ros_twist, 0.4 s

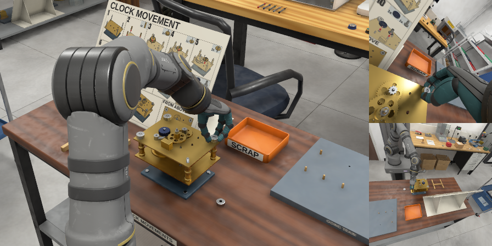R 504 153 118, -1 -1 -100, 92 -40 0, 10, tips 14 27 104, 20 50 105, 5 50 105. Base. Camera -143 -296 702, 63 52 -57, 63 -78 -1

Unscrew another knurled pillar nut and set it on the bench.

twist: {linear: {x: -0.001, y: 0.000, z: -0.001}, angular: {x: -0.01, y: 0.01, z: 1.44}}
gripper: {position: 0.000}
thumb: {thumb_x: 0.000, thumb_y: 0.000, thumb_z: 0.000}
index: {index_x: 0.000, index_y: 0.000, index_z: 0.000}
middle: {middle_x: 0.000, middle_y: 0.000, middle_z: 0.000}
cmd_vel: {linear: {x: 0.000, y: 0.000}, angular: {z: 0.000}}
